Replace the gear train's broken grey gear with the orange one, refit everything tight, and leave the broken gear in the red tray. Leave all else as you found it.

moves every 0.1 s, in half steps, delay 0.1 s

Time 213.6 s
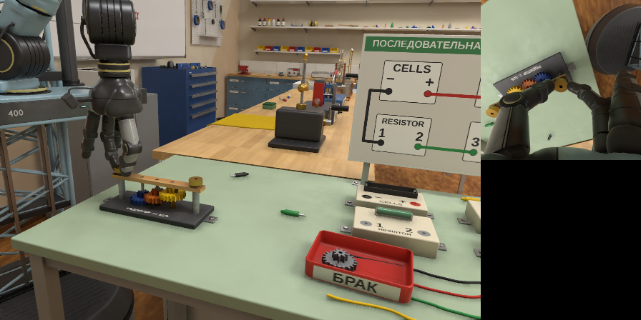C517 R439557428500600500431500573022t500476675i530607671m500522678r470604673e407403499

R500500500500496500500t500504499m500492498r500502499
R500500500500494500500t500501500m500499500r500501500
R500500500500486500500t500499500m500501500
R500500500500474500500
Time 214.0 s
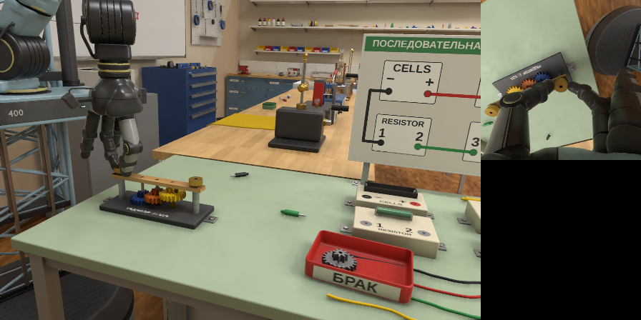C517 R439557428500600500429500571024t500476675i530607671m500523678r470604673e407403499

R500500500500444500500t500499500r500499501
R500500500502416499500t500499500m500501500r500498502
R500500500502402499500t500496500i500502499m500504500r500502499
R500500500500400497500r500503498
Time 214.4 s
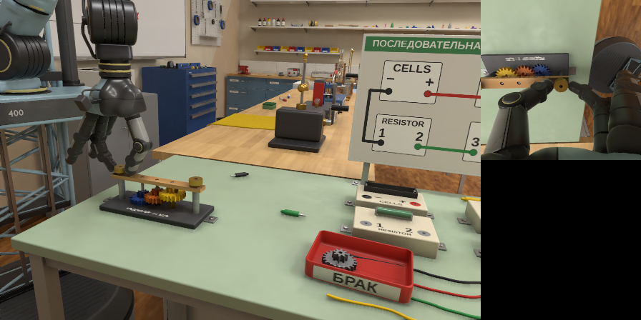C517 R439557428500600501405500531027t500474675i530607671m500524678r470604673e403401495

R500500500500400497500i500506496r500508495
R498498501502400499500i500509493r500512492
R500500500502400499500i500512491r500510493
R500500500502400499500r500512490
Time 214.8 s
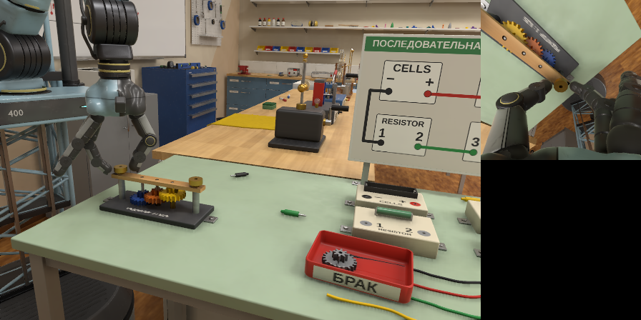C517 R439557428500600500410500457033t500471676i530614666m500528678r470612668e397399489

R499498498502400499500i500507494r500510491
R500498500502400499500i500505496r500508493
R500500500502400499500
R498500501502400499500
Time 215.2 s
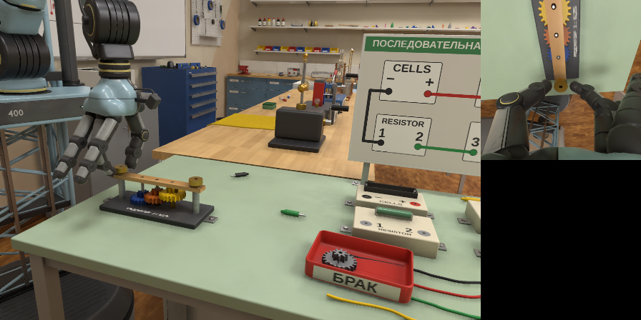C517 R439557428500600500463500407033t500471675i530624658m500528678r470619662e392398483

R498500501502400499500r500505496
R500500500502400499500i500502498r500505496
R500500500502400499500i500502498r500503497
R500500500502400499500
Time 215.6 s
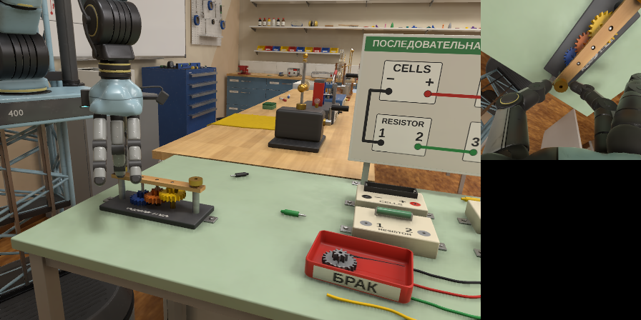C517 R439557428500600500537500407033t500471675i530623658m500528678r470624657e387398477

R499498498500400497500
R499498498500400497500r500503497
R499500498502400499500
R500500500500400500500
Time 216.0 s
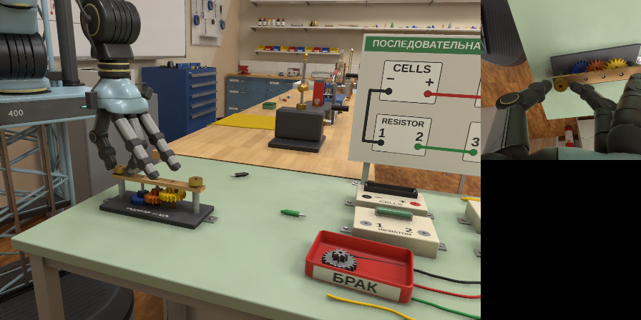C517 R438557428500600500590500457033t500471675i530623659m500528678r470622660e381397471

R500500500500400500500e473504468
R498500501502400499500i500503497
R499500498502402499500
R500500500502402499500
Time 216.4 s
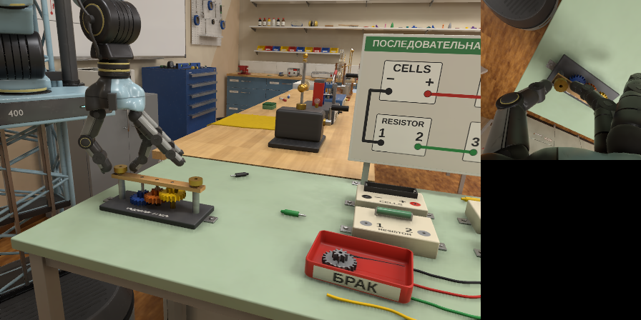C517 R438557428500600500595500530033t500471675i530623659m500528678r470622660e376398465

R501500502500400500500
R499500498500400500500
R500500500502400499500
R500500500502400499500
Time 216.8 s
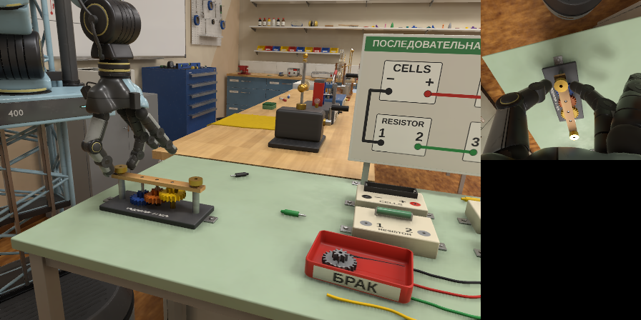C517 R438557428500600500549500587033t500471675i530622659m500528678r470622660e371399459

R500500500502400499500
R500500500500400500500
R500500500500400500500
R500500500502400499500
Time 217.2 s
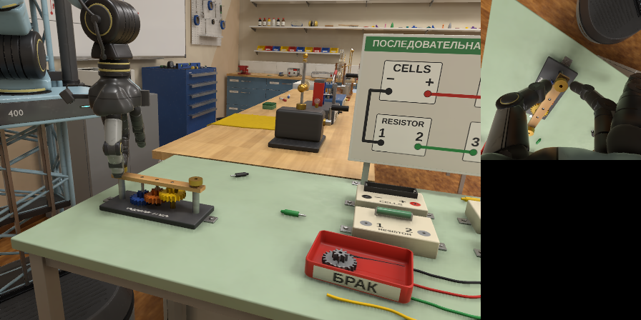C517 R438557428500600500476500597033t500471675i530622659m500528678r470622660e365402451

R500500500502400499500
R499500498500400497500
R500500500500404497500
R500500500500434500500
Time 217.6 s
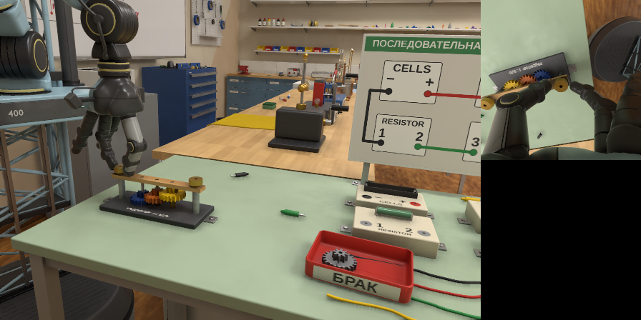C517 R438557428500600500416500555033t500471675i530622659m500528678r470622660e358406442

R500500500500474500500
hold
hold
hold
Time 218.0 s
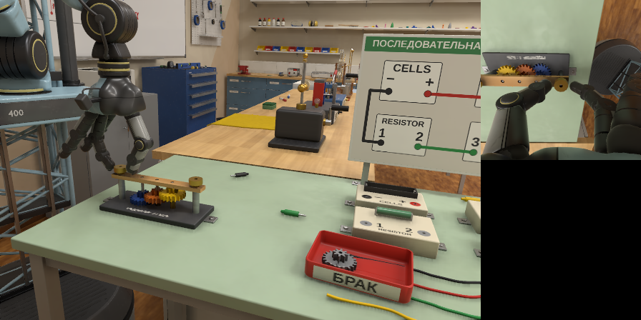C517 R438557428500600500407500537033t500471675i530622659m500528678r470622660e355408439

hold
R500500500500502500500t500502501i500502498m500497500r500503497
R500500500500504500500t500504501m500494500
R500500500500504500500t500505500
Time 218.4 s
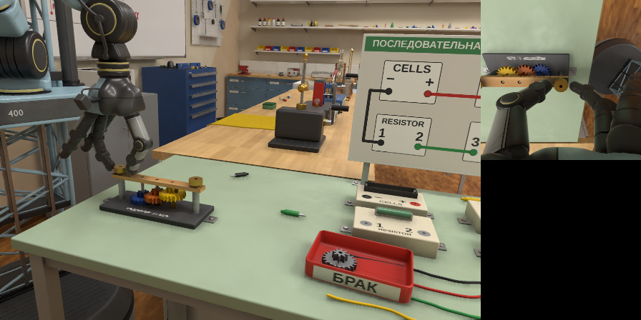C517 R438557428500600500407500538031t500472676i530622660m500526678r470622660e355408439

R500500500500506500500t500506500m500494500r500503497
R500500500500510500500t500506500m500499500
R500500500500518500500t500503499m500495498
R501500502500548500500t500506497i500500499m500488495r500501499
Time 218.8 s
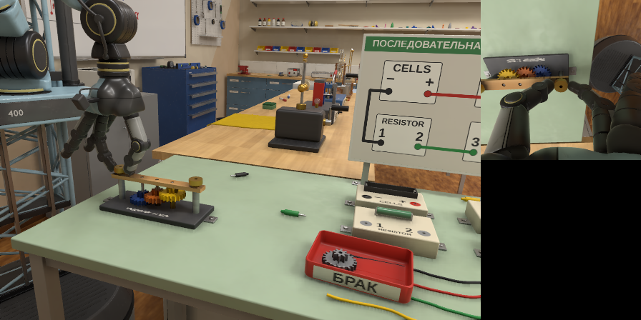C517 R438557428500600500410500544024t500476677i530621660m500524679r470621661e356408439

R501502502500582500500t500510496i500496503m500481493r500497503
R500500500498598501500t500511496i500493505m500481493r500493505
R500500500500602503500i500494504r500492506
R500500500501602502500i500497502r500492506
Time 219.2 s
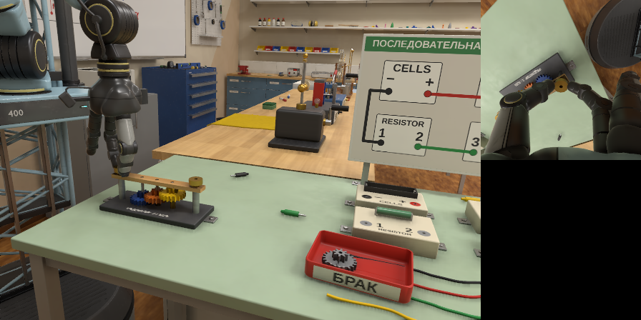C517 R438557428500600500450500587022t500476676i530611668m500522678r470615665e361404446

R500500500500600500500t500511496i500499500r500492505
R500500500498600501500r500494504
R503500500498600501500
R502500499498600501500i500504497r500496502
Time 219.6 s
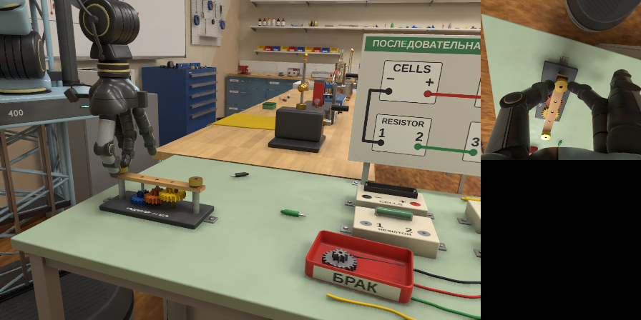C517 R438557428500600500523500597022t500476676i530603673m500522678r470607671e367401454

R500500500500600500500
R502500499500600500500
R502500499498602501500r500496502
R502500499498602501500
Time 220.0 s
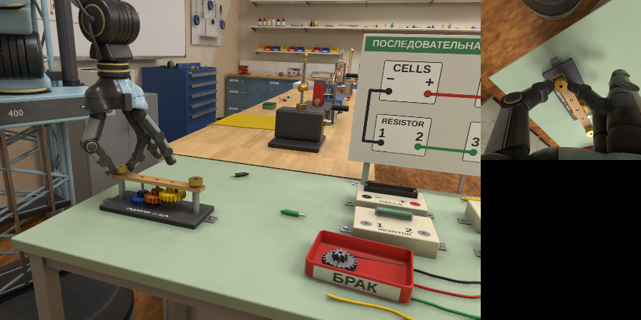C517 R438557428501600500583499555022t500476676i530602674m500522678r470602673e373399461

R500500500498600501500r500496502
R500500500501600502500
R500500500501600502500
R500500497498600501500r500498501
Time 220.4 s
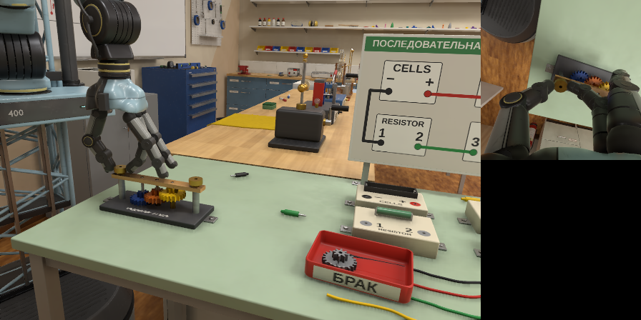C517 R439557428500600501599500483022t500476676i530602674m500522678r470598675e378398467

R500500500498600501500
R500500500498598501500
R499500498498596501500
R499500498498596501500
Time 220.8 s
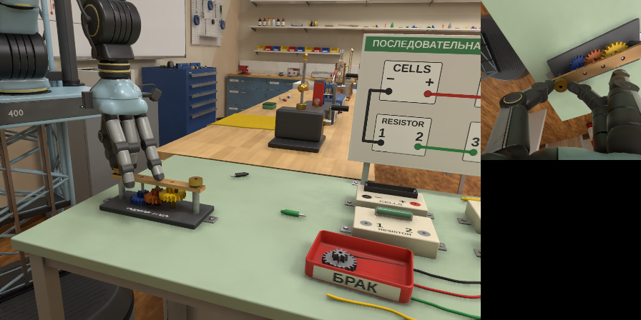C517 R439557428500600500562500421022t500476676i530602674m500522678r470597676e383397473

R500500500500596500500
R500500500500596500500
R500500500498596501500
R500500500500598503500
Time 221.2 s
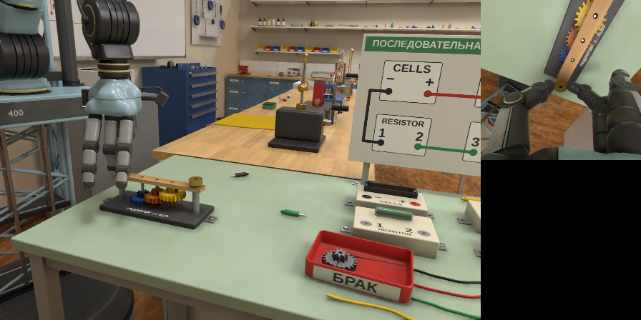C517 R439557428501600500494500400022t500476676i530602674m500521678r470597676e388397479

R500500500498600501500
R500500500498600501500
R498500501498600501500
R500502500500600500500e521506522
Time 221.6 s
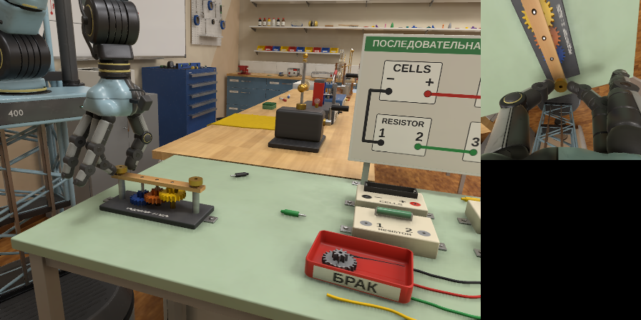C517 R439557428500600500428500430022t500476676i530602674m500521678r470597676e393398485

R500500500498600501500
R500500500498600501500
R501500502498600501500
R500500500500600500500
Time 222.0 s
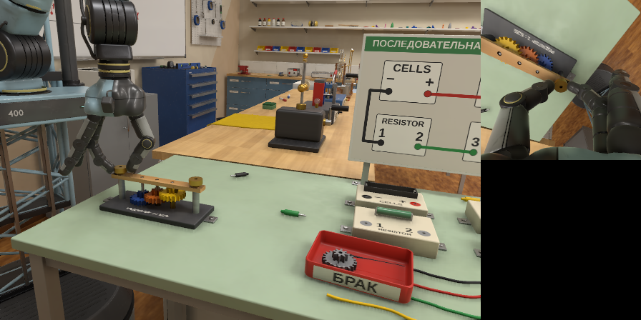C517 R439557428500600500400500498022t500476676i530602674m500522678r470597676e399400490

R501500502500600500500
R501500502498600501500
R502500499500578503500
R502500499500540503500
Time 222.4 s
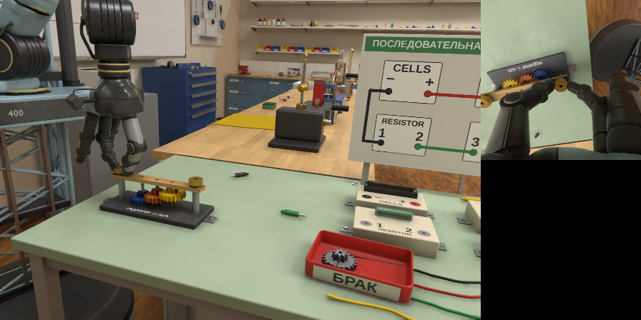C517 R439557428500600500424500565021t500477675i530602674m500521678r470597676e405402497

R499500498500510500500
R499500498
hold
Rt500505498i500503498m500491497
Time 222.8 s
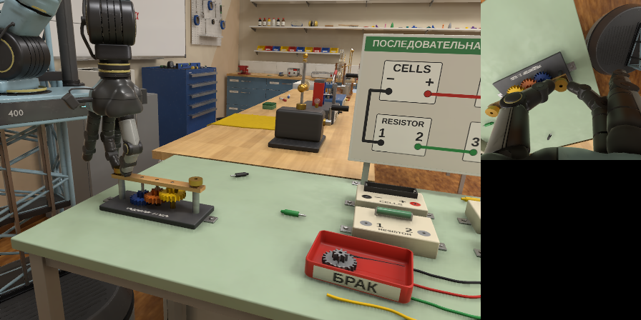C517 R439557428500600500431500572021t500477675i530602674m500522678r470597676e407403499

R500498500t500499500i500501500m500499500
Rm500501500
R500498500t500499500
R500490500t500499500
R499480498t500499500m500501500r500502499
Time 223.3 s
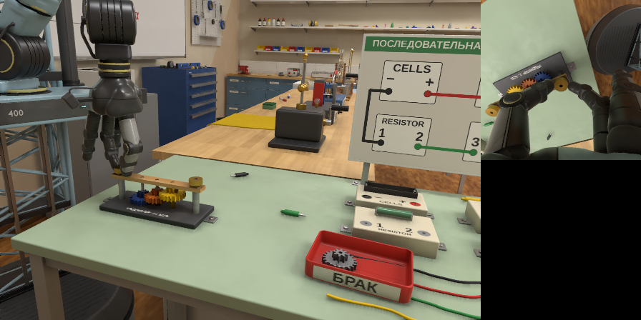C517 R439557428500600500431500572025t500475676i530602674m500524678r470597676e407403499

R499460498t500495500i500505497m500505500r500507497
R498438501t500491500i500513491m500508500r500516491
R496416505t500489500i500515489m500510500r500515491
R490400510t500488500i500510493m500511500r500510493
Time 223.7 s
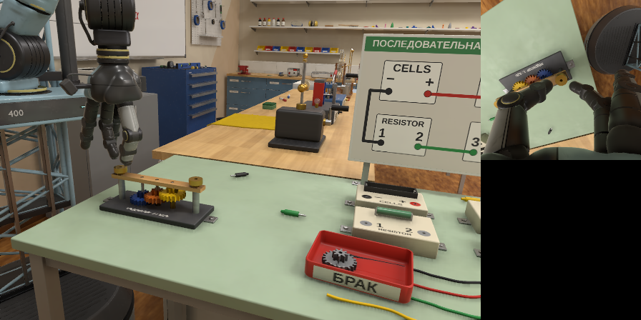C517 R439549428500600500431500572033t500471676i530607671m500528678r470605672e401399502

R482402513t500488500i500511491m500512500r500507494
R473416520t500488500i500508493m500512500r500505496
R472442523t500491500r500506495
R474470522500500503500t500494500i500503497r500507494
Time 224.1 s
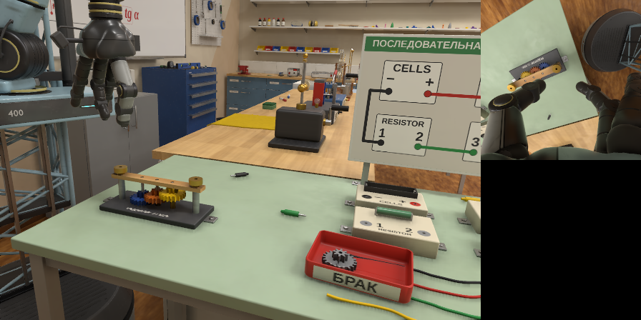C517 R435529431501600500431501572061t500457676i530621660m500542678r470614666e384391508

R482490516r500505496
R492498509r500505496
Rr500505496
R500500500r500505496
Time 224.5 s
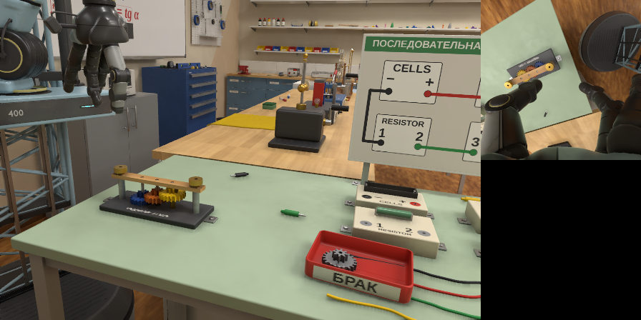C517 R431525435500600500431500572070t500452676i530624657m500546678r470618663e376388510

Rr500505495
Rr500504496
Rr500504496
Rr500503497
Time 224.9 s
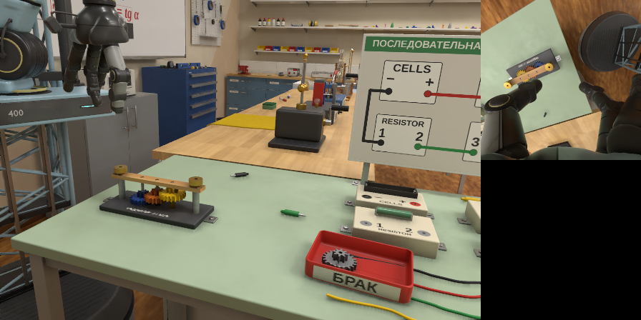C517 R431525435500600500431500572071t500452676i530624657m500546678r470621660e376388510

hold
hold
Rr500503497
hold
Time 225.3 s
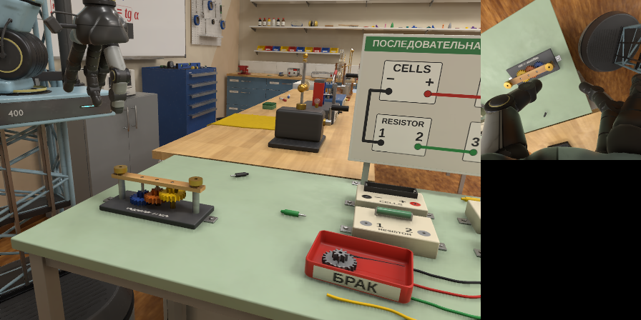C517 R431525435500600500431500572071t500452676i530624657m500546678r470620661e376388510

Rr500503497
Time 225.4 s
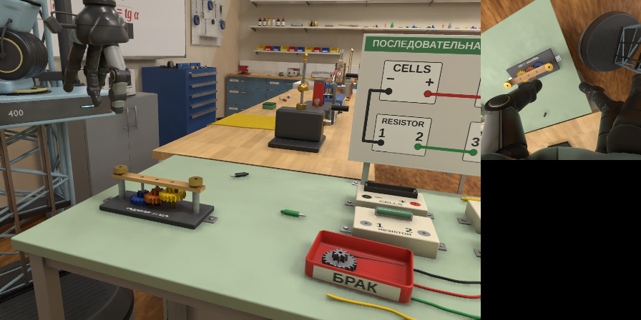C517 R431525435500600500431500572071t500452676i530624657m500546678r470619662e376388510

Rr500503497
Rr500503497
Rr500503497
hold
Rr500505496
hold
Rr500506495
Rr500505496
Rr500505496
hold
hold
hold
Rr500502498
hold
hold
hold
Rr500503497
done
